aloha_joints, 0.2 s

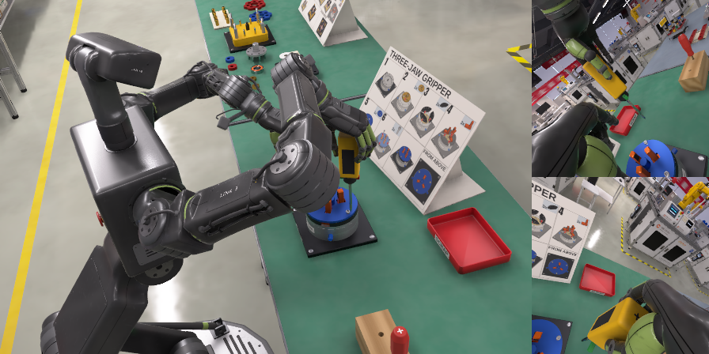R joints 133 40 -106 113 -92 98 -80, 452 -193 306, -1 0 -100, 82 -57 0, 36, tips 15 21 124, 21 72 126, 4 71 125, -12 64 122, -28 67 109. L joints 79 30 -68 127 56 -64 42, 397 -64 224, 20 -29 -94, -52 78 -35, 64, tips 15 7 124, 15 -100 125, 6 -44 74, -10 -40 66, -22 -40 59. Torso joints 362. Base. Camera -37 -978 1003, 27 73 -63, 89 -44 -12
[1.379, 0.516, -1.179, 2.210, 0.971, -1.120, 0.726, 0.67, 0.015, 0.007, 0.124, 0.015, -0.100, 0.125, 0.006, -0.044, 0.074, -0.010, -0.040, 0.066, -0.022, -0.040, 0.059, 2.319, 0.704, -1.846, 1.965, -1.602, 1.712, -1.399, 0.37, 0.015, 0.021, 0.124, 0.021, 0.072, 0.126, 0.004, 0.071, 0.125, -0.012, 0.064, 0.122, -0.028, 0.067, 0.109, 0.362, 0.000, 0.000, 0.000]

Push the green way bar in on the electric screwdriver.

[1.384, 0.518, -1.176, 2.210, 0.988, -1.115, 0.711, 0.67, 0.015, 0.008, 0.124, 0.015, -0.102, 0.125, 0.006, -0.044, 0.074, -0.010, -0.040, 0.066, -0.021, -0.040, 0.059, 2.300, 0.558, -1.838, 1.859, -1.573, 1.731, -1.304, 0.22, 0.019, 0.061, 0.109, 0.020, 0.046, 0.117, 0.004, 0.058, 0.121, -0.012, 0.065, 0.122, -0.028, 0.067, 0.109, 0.362, 0.000, 0.000, 0.000]
